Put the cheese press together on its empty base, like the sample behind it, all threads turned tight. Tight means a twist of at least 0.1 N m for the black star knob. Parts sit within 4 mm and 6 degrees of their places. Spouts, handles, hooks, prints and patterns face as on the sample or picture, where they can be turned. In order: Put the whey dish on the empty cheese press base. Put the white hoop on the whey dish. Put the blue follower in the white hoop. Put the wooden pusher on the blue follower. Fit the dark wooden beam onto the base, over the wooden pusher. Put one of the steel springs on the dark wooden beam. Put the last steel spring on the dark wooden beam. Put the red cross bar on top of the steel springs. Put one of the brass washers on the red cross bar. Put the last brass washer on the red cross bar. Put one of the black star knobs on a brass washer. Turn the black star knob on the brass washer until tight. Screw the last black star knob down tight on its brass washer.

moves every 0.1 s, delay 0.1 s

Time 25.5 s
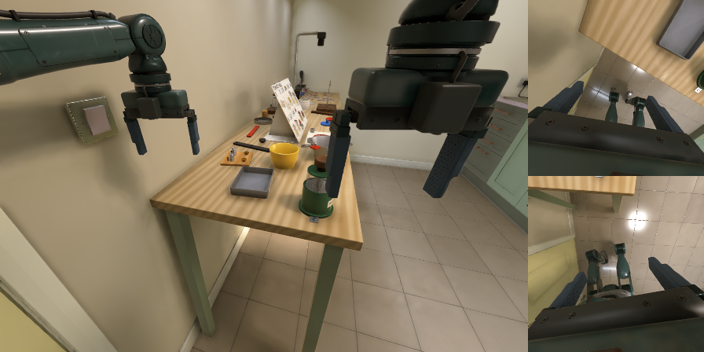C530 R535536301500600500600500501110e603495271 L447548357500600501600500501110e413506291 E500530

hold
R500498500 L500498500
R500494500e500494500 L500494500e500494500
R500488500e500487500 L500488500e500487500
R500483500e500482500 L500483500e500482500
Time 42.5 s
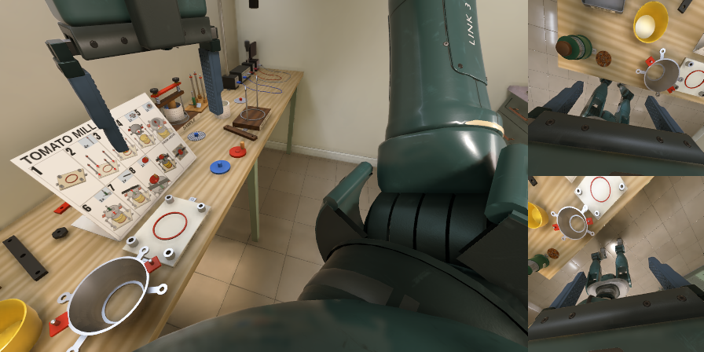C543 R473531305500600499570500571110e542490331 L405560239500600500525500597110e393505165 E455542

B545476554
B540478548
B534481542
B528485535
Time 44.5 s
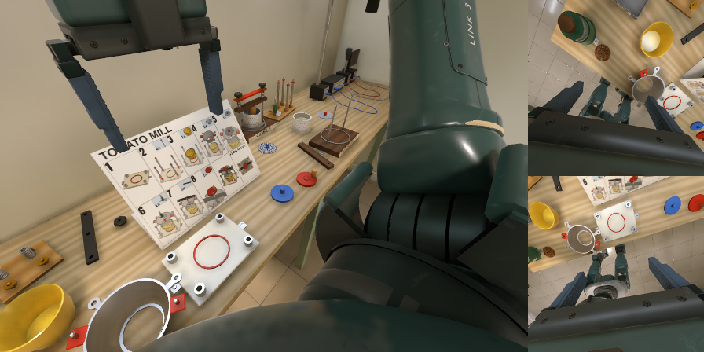C542 R473531305500600500570500571110e542490332 L405560239500600500525500597110e393505165 E455542

B489470536
B488468538
B487467539
B487465541
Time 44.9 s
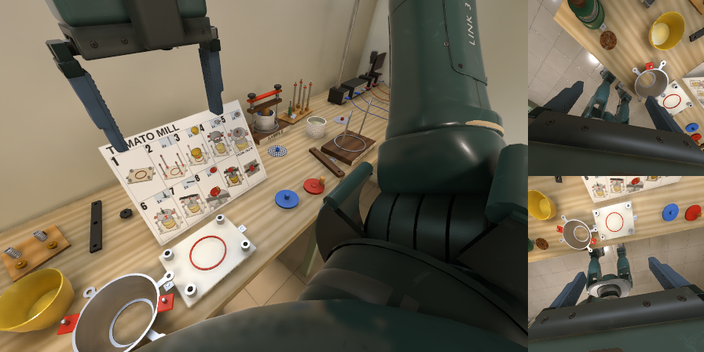C542 R473531305500600500570500571110e542490332 L405560239500600500525500597110e393505165 E455542

B487464543
B487463545
B486462545
B486461546
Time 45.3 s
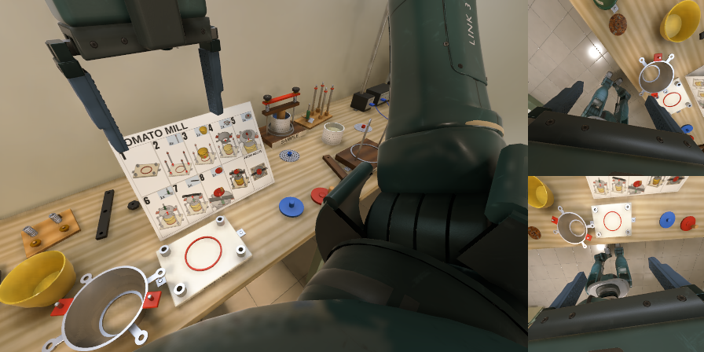C542 R473531305500600500570500571110e542490332 L405560239500600500525500597110e393505165 E455542

B486460547
B486460547
B486460547
B486461547
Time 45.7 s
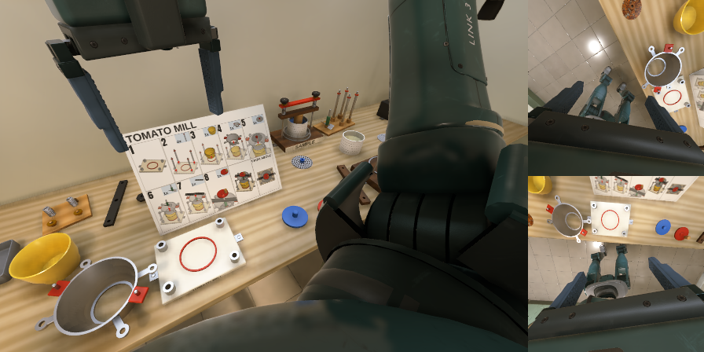C542 R473531305500600500570500571110e542490332 L405560239500600500525500597110e393505165 E455542

B485461547
B485461547
B486461546
B487462545
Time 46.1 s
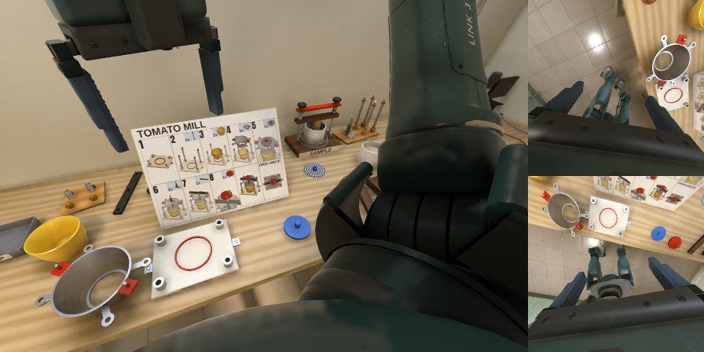C542 R473531305500600500570500571110e542490332 L405560240500600500525500597110e392505165 E455542

B487463544
B487464543
B487465542
B487467540
